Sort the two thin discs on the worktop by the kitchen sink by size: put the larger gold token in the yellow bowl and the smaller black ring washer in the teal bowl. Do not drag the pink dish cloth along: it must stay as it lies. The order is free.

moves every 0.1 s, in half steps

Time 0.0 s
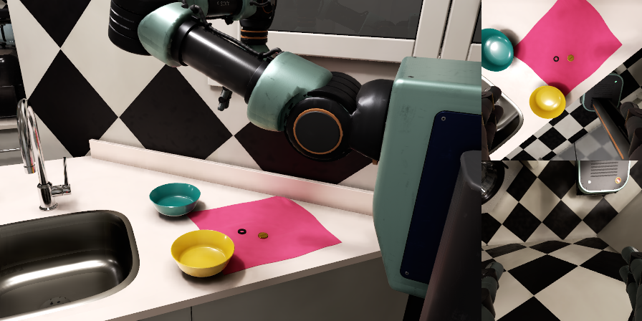C524 R700597396500600500408500540126t500425646i512574647m488574647e700489334 L507566477500600500592500460126t500575645i512426647m488426647e461512411

R501498498 L499498496
hold
hold
R499500496
hold
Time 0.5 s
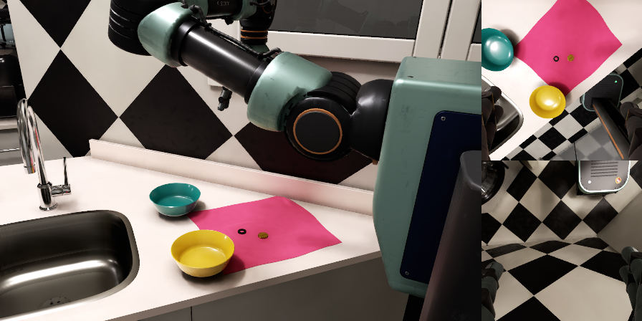C524 R700597396500600500408500540126t500425646i512574647m488574647e700489334 L507566477500600500592500460126t500575645i512426647m488426647e461512411

hold
hold
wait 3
R501492498 L499492498
R501478498e499480502 L499478498e502476501
R501462496e499462502 L499462496e502460501
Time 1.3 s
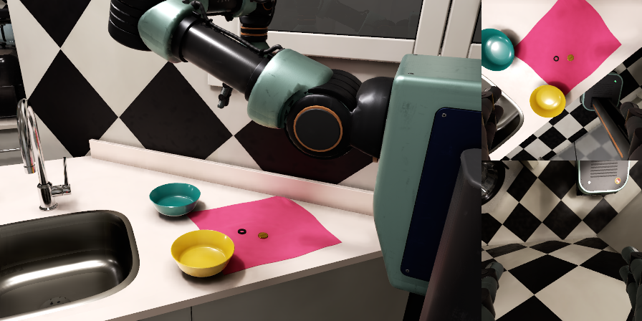C524 R700594397500600500408500540126t500425646i512574647m488574647e700488334 L507563477500600500592500460126t500575645i512426647m488426647e462510411

R499448496e500450500 L499448496e502446501
R499448496e498452499 L499448496e504444499
R499452498e498454501 L499450498e504448499
R501462498e500458506 L501462498e499460502
Re501474509 L501482498e497482503
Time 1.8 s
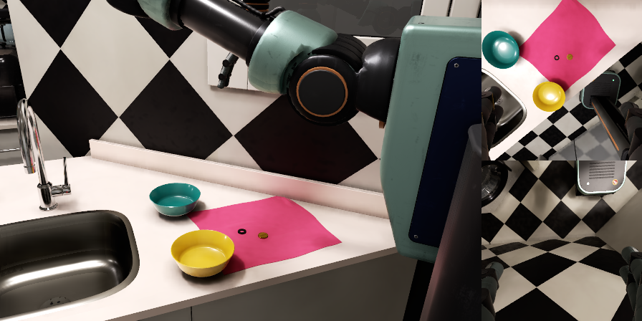C524 R700583396500600500408500540126t500425646i512574647m488574647e700476333 L507552477500600500592500460126t500575645i512426647m488426647e462498411

R501494498
hold
hold
hold
L499512496t500497500i500504500m500504500
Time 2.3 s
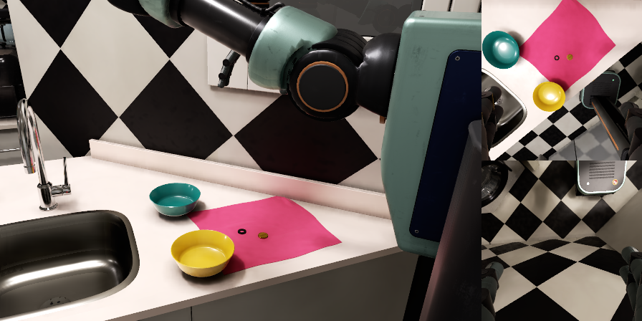C524 R700583396500600500408500540126t500425646i512574647m488574647e700475334 L507552477500600500592500460126t500575645i512426647m488426647e462497411

L501532496t500488500i500512500m500512500
L502552499t500488500i500512500m500512500
L504564501499498498500t500490500i500511500m500511500
L506578502t500493500i500511500m500511500
L506584502t500494500i500511500m500511500
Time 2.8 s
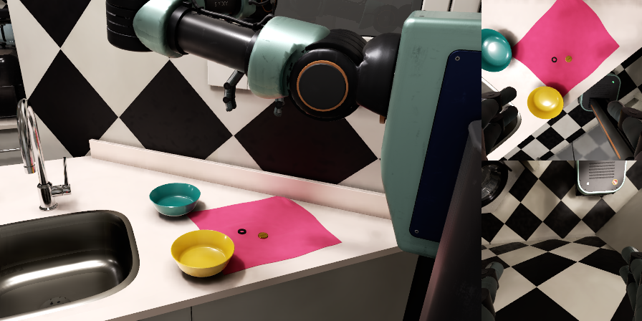C524 R700583396500600500408500540126t500425646i512574647m488574647e700475334 L508566478501600499592498461101t500560646i512442647m488442647e459512415

L506588500500498500500t500495500i500511500m500511500e496616513
L506584500501498498500t500494500i500511498m500511498e503606511
L509586499501498498500t500493499i500511493m500511493e507598504
L505586497500498500500t500492500i500512488m500512488
L507588498500496500500t500491498i500512486m500512486
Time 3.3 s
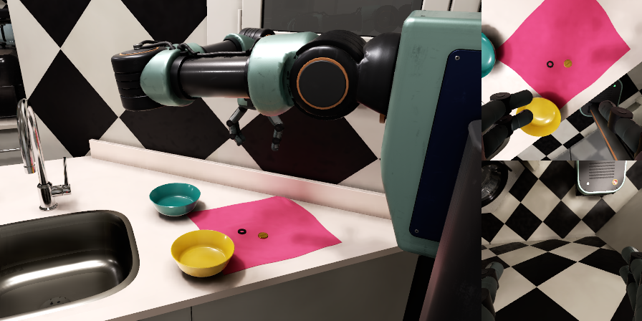C524 R700583396500600500408500540126t500425646i512574647m488574647e700475334 L510591479503600498593497463068t500549646i512464638m488464638e459537417

L507590498t500491494i500511490m500511490
L509588499502498499500t500491491i500511495m500511495
L509588497502496499500t500490488i500505499m500505499
L509590497t500488489i500505500m500505500
L509590497502496501500t500490493
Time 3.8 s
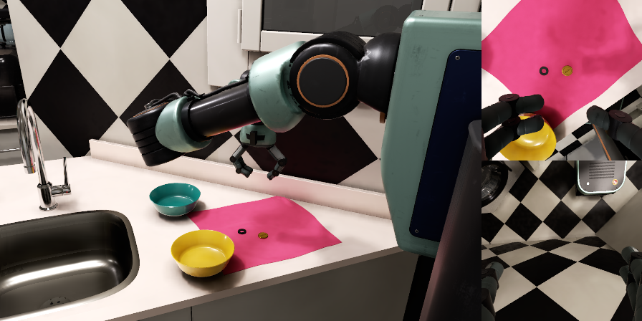C524 R700583396500600500408500540126t500425646i512574647m488574647e700475334 L513614479504600499594496465039t500532631i512476631m488476631e466560414

L509588497502496501500t500493497
L511588497502496501500t500495499
L511582497501496502500t500505503i500502499m500502499
L511576497t500497500i500501500m500501500
L509564499502498501500i500499500m500499500
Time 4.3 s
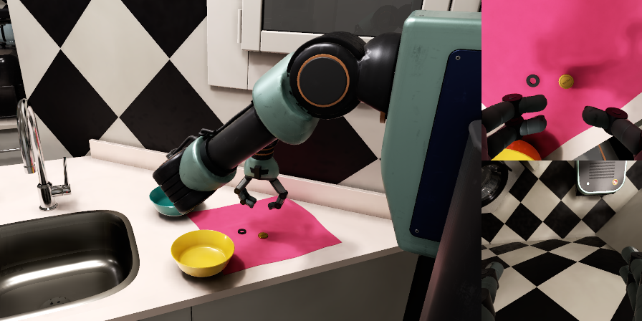C524 R700583396500600500408500540126t500425646i512574647m488574647e700475334 L516636479503600500595498468033t500527630i512478630m488478630e477580408

L507554498502498501500i500499500m500499500
L505542497
L505532497501498502500
L503516497
hold
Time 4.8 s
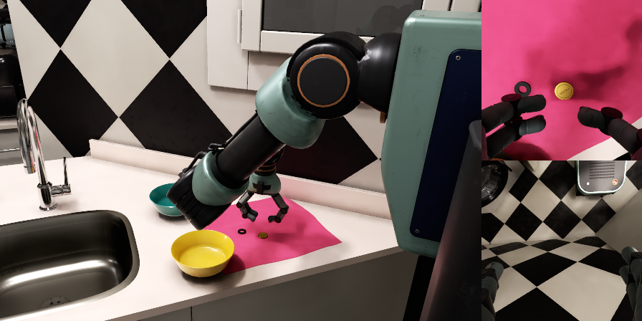C524 R700583396500600500408500540126t500425646i512574647m488574647e700475334 L517645479501600500595499470030t500524629i512477630m488477630e483586405

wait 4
L499496498
hold
hold
L499498498
hold
L499500498
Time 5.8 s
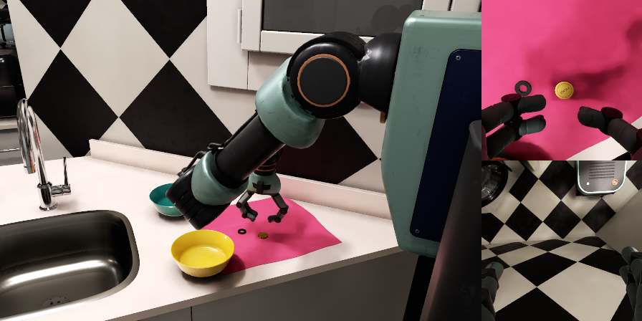C524 R700583396500600500408500540126t500425646i512574647m488574647e700475334 L517645478501600501595499470030t500524629i512477630m488477630e483586405

L502516499
L506534500
L508542502499500502500
L506542502
L502536499499500502500
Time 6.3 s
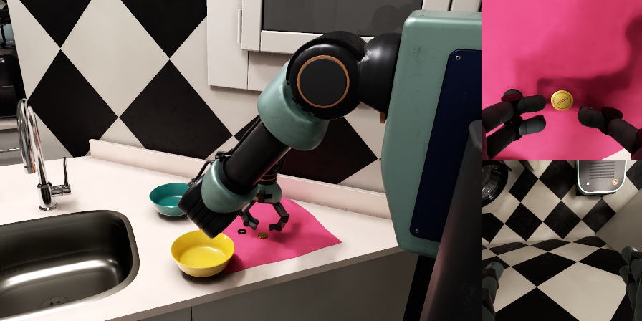C524 R700583396500600500408500540126t500425646i512574647m488574647e700475334 L518653479501600500595499470030t500524629i512477630m488477630e489590405

L499530498
L499522498
L499518498
hold
hold
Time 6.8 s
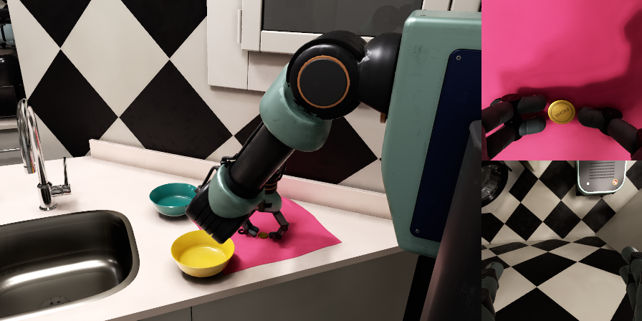C524 R700583396500600500408500540126t500425646i512574647m488574647e700475334 L518658479500600500595500470030t500524629i512477630m488477630e492592404

Li500500501m500500501
Lt500500501
hold
L499500498
L499496498t500497501i500503501m500503501
Lt500496500i500505500m500505500
Lt500496500i500505500m500505500
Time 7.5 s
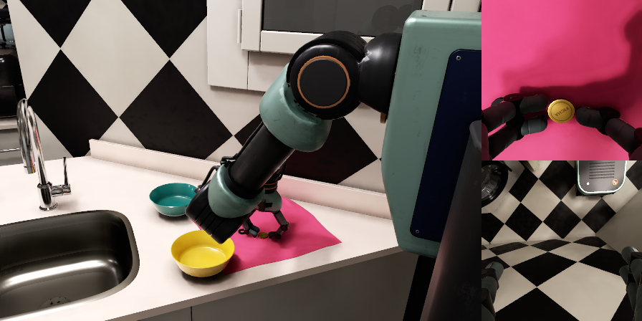C524 R700583396500600500408500540126t500425646i512574647m488574647e700475334 L518658479500600500595500470025t500521630i512480631m488480631e491592404

Lt500496500i500505500m500505500
Li500505500m500505500
Lt500502500i500505500m500501500
Lt500500499i500502499m500502499
Lt500496498i500503498m500504498
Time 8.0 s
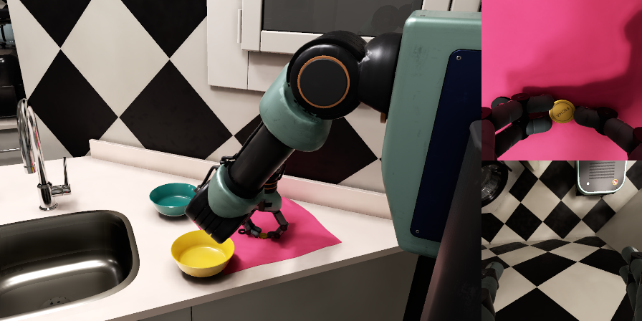C524 R700583396500600500408500540126t500425646i512574647m488574647e700475334 L518658479500600500595500470019t500520630i512485631m488483631e491592404

L500498500
L500492500
L499488498t500496498
L499480498i500503499
L499476498
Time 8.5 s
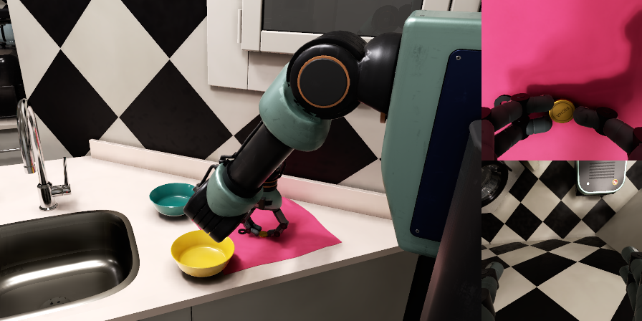C524 R700583396500600500408500540126t500425646i512574647m488574647e700475334 L518656479500600500595500470019t500520630i512484631m488483631e490592404

L500470500
L498468499t500495497i500503498
L499476498m500504498
hold
Li500504498
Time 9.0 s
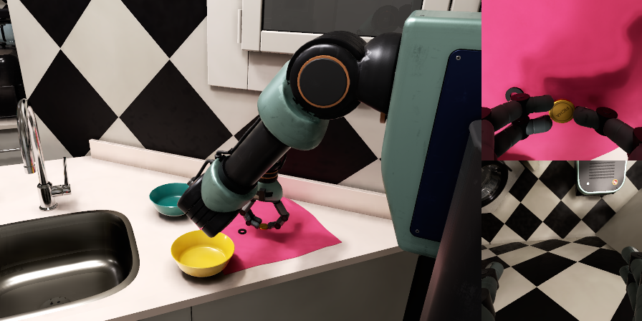C524 R700583396500600500408500540126t500425646i512574647m488574647e700475334 L518650479500600500595500470019t500520630i512484631m488483631e488590405

hold
L499496498m500505498
L488490490498500501500
L471482479494500505500
L452472464490500505500
L439464454486500506500
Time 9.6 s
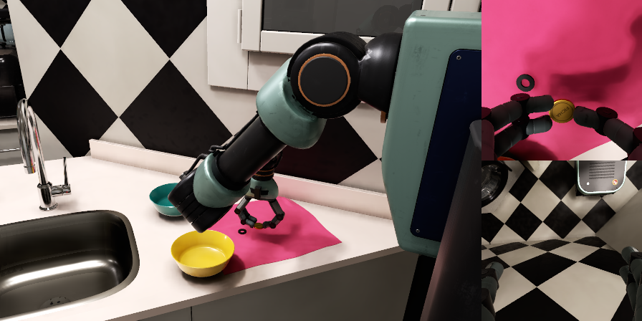C524 R700583396500600500408500540126t500425646i512574647m488574647e700475334 L514648476498600497595501470019t500520630i512484631m488483631e482586404

L425458444481500507500t500494497
L417456435477500508500
L414464432476500509500
L416478432476500509500
L424490435476500509500
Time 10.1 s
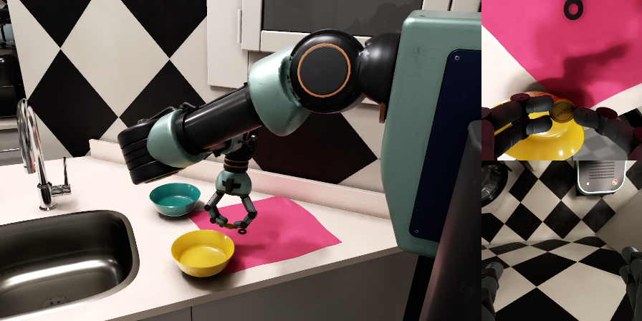C524 R700583396500600500408500540126t500425646i512574647m488574647e700475334 L493639459490597478595503469019t500520630i512484631m488483631e462562404

L434498442479500508500
L451502454484500505500
L464500466488500505500
L479498479
L490498491498498501500
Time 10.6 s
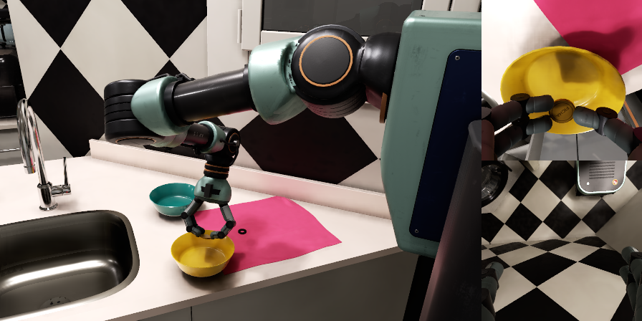C524 R700583396500600500408500540126t500425646i512574647m488574647e700475334 L481639449486593466595503469019t500520630i512484631m488483631e457549406

hold
hold
L501514496502500499500
L502532492506500495500
L500546485511500493500
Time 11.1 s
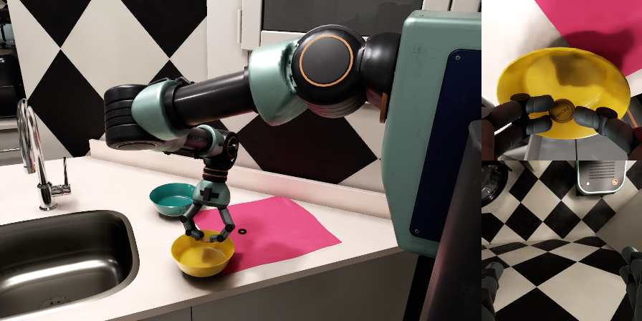C524 R700583396500600500408500540126t500425646i512574647m488574647e700475334 L481642449487593467595502470019t500520630i512484631m488483631e457552404

L496548480515502492500
L492544477515502492500
L494536479511500493500
L495526482506500495500
L496518484503500497500t500496498i500503499m500504498
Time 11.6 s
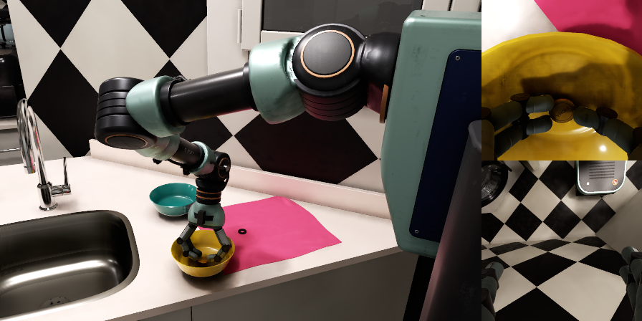C524 R700583396500600500408500540126t500425646i512574647m488574647e700475334 L479653444493597476595500470019t500520630i512484631m488483631e455549401

Lt500499499i500501499m500501499
Lt500501500i500499500m500499500
L501498498t500502500i500498500m500498500
Lt500504500i500496500m500496500
Lt500502500i500495500m500496500
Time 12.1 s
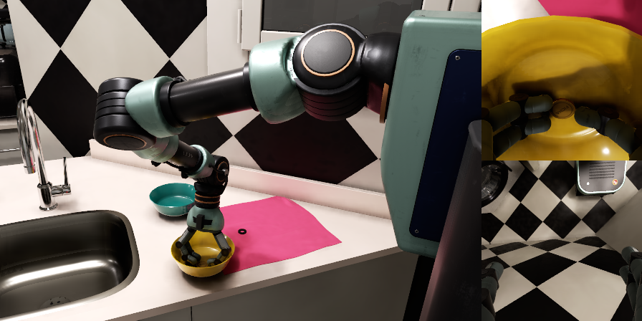C524 R700583396500600500408500540126t500425646i512574647m488574647e700475334 L479654443493597476595499469023t500522630i512483630m488482631e455549401

hold
Li500498500
hold
hold
L502482507498498501500t500498500m500501500
L507466517496496505500i500501500
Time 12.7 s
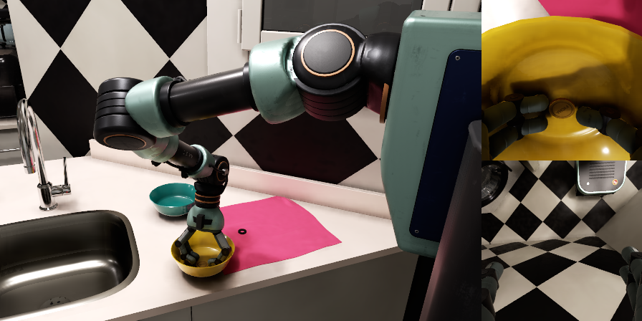C524 R700583396500600500408500540126t500425646i512574647m488574647e700475334 L479653444493597476595499470026t500522630i512479630m488479631e455548401

L514450529496496507500t500499500
L522442538498494508500
L532438552503492505500
L539444562510492503500
L547466571518490497500
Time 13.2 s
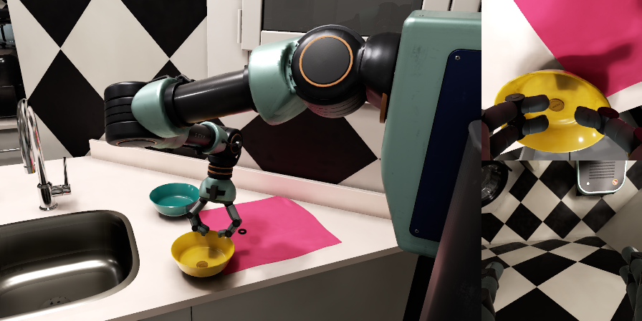C524 R700583396500600500408500540126t500425646i512574647m488574647e700475334 L485641454490596475597504475024t500521630i512480630m488480631e457551405

L551492578523488494500
L553516579524488491500
L549528573521490492500
L543532565519490493500
L536530553516492496500
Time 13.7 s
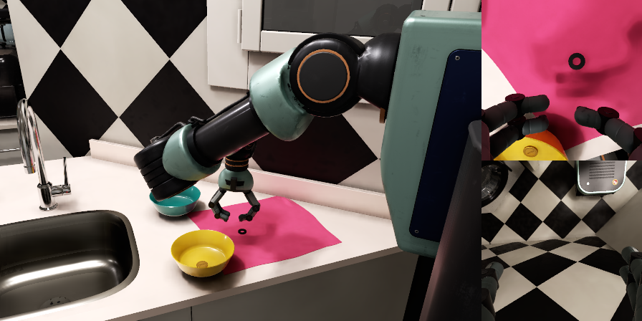C524 R700583396500600500408500540126t500425646i512574647m488574647e700475334 L499643476498600493599501486024t500521630i512480630m488480631e471575406

L528522540513494498500
L520516529509496497500
L510508514
L503502503
L501498498502500501500
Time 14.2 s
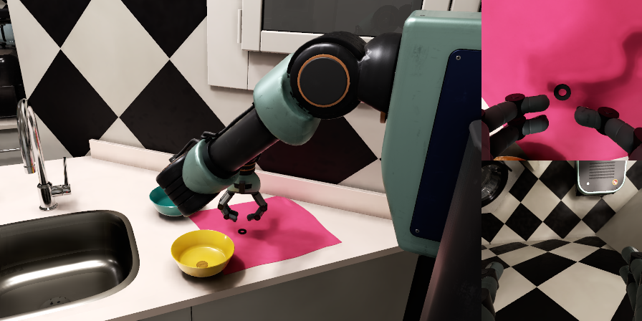C524 R700583396500600500408500540126t500425646i512574647m488574647e700475334 L503647483500600499599500489024t500521630i512480630m488480631e478581408

hold
hold
L500512500
L502528501
L502536501
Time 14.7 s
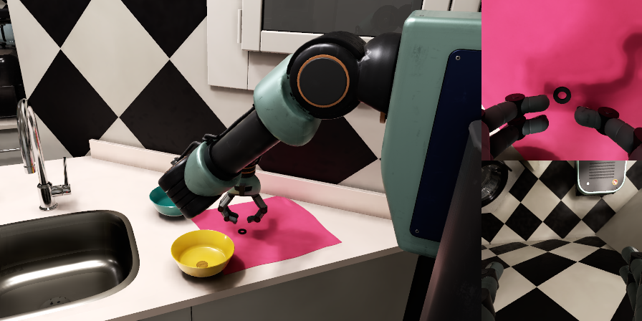C524 R700583396500600500408500540126t500425646i512574647m488574647e700475334 L504650483500600499599500489024t500521630i512480630m488480631e480583408

L500534500502500501500
L498530499
L501524498
L501518498
L501514498
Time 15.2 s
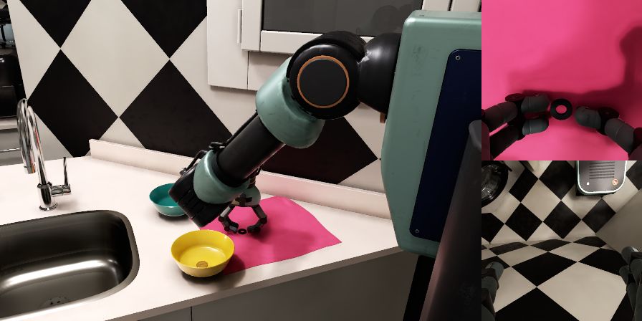C524 R700583396500600500408500540126t500425646i512574647m488574647e700475334 L504658483500600500599500489024t500521630i512480630m488480631e484586407

hold
L499504498
hold
hold
L499500498
L499496498t500497501i500504501m500504501
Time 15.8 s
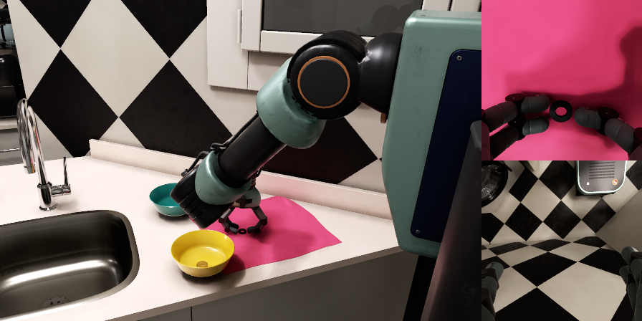C524 R700583396500600500408500540126t500425646i512574647m488574647e700475334 L504658483499600500599501489024t500521629i512480630m488480630e485587407

Lt500496500
L499496498t500496500i500505500m500505500
Lt500496500i500505500m500505500
Li500505500m500505500
Lt500497500i500505500m500505500
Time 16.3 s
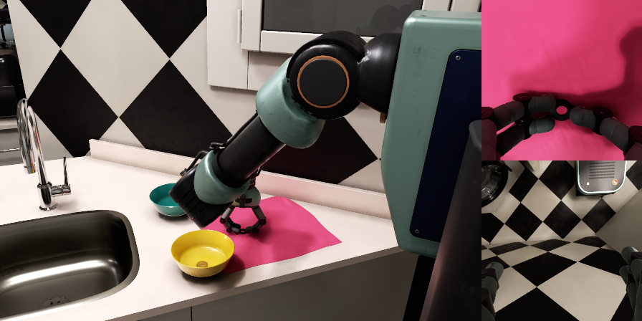C524 R700583396500600500408500540126t500425646i512574647m488574647e700475334 L504658483500600500599500489014t500516630i512486631m488486631e484586407

Lt500502499i500506499m500500499
Li500507499
Lt500501499i500507499
Lt500497499i500501499m500503499
Lt500494498i500500498m500504499
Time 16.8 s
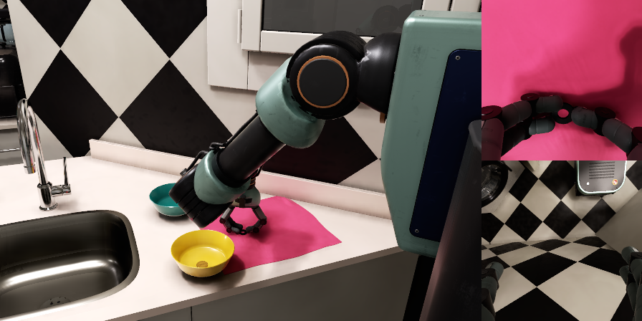C524 R700583396500600500408500540126t500425646i512574647m488574647e700475334 L504658483500600500599501489012t500518629i512493631m488486630e484586407

Lt500493497i500501497m500506498
Li500502498m500507497
L499492498
L498486499i500502499
L498480499
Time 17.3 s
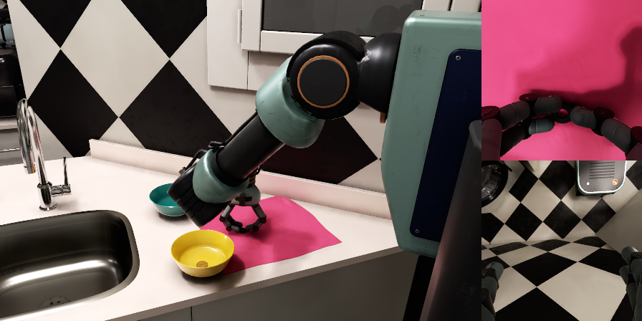C524 R700583396500600500408500540126t500425646i512574647m488574647e700475334 L504656483499600500599501489011t500517630i512492630m488486631e483586407

L501476498
L501470496
L499468498
L499478498498500499500
hold
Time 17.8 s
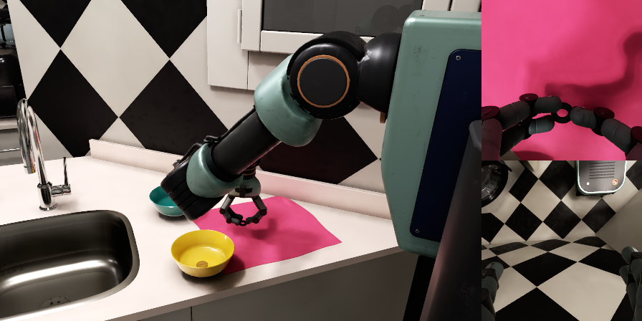C524 R700583396500600500408500540126t500425646i512574647m488574647e700475334 L504650483500600500599500489011t500517630i512492630m488486631e480583408

hold
hold
L485492508502498501500
L469484520
L448474532501496502500i500501500m500508496
L437468541501494502500
